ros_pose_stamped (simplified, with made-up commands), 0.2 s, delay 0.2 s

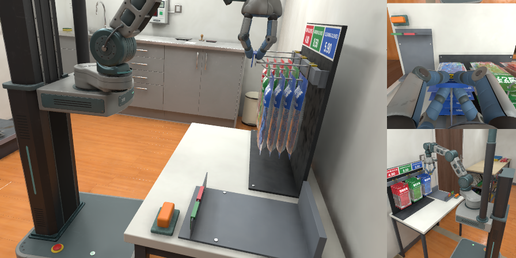R 618 -150 400, 0 0 -100, 77 63 0, 15, tips 0 -18 157, 18 0 157, 0 16 157, -16 0 158. Base. Camera 525 -979 489, -8 92 -38, 99 11 7
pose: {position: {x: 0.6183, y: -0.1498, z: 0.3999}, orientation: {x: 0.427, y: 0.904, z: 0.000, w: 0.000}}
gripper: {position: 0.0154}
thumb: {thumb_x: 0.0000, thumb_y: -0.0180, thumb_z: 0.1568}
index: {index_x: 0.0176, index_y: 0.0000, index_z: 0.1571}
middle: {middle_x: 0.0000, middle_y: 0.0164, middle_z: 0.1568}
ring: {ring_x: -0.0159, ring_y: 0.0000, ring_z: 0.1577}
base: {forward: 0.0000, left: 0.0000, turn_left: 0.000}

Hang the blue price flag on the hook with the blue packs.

pose: {position: {x: 0.6254, y: -0.1507, z: 0.3898}, orientation: {x: 0.427, y: 0.904, z: 0.000, w: 0.000}}
gripper: {position: 0.0002}
thumb: {thumb_x: 0.0000, thumb_y: -0.0120, thumb_z: 0.1548}
index: {index_x: 0.0066, index_y: -0.0020, index_z: 0.1521}
middle: {middle_x: 0.0010, middle_y: 0.0084, middle_z: 0.1528}
ring: {ring_x: -0.0059, ring_y: -0.0020, ring_z: 0.1527}
